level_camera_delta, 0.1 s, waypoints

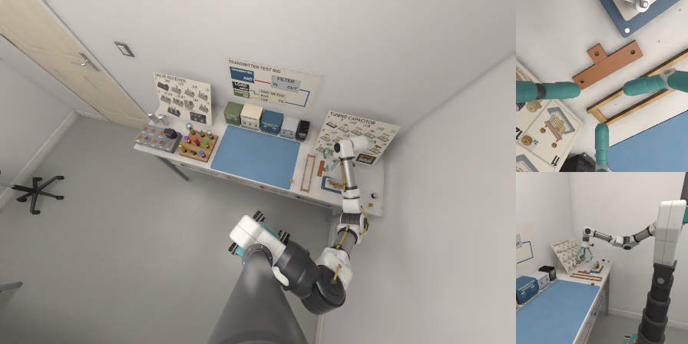R 440 1011 455, -10 99 12, -99 -8 -14, 49, tips 0 -31 172, 27 15 175, -27 15 173. Base. Camera 1104, 0 93 36, 100 0 0

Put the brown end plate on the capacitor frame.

R500526500495471494499t500500498i500500498m500500497 B500500500
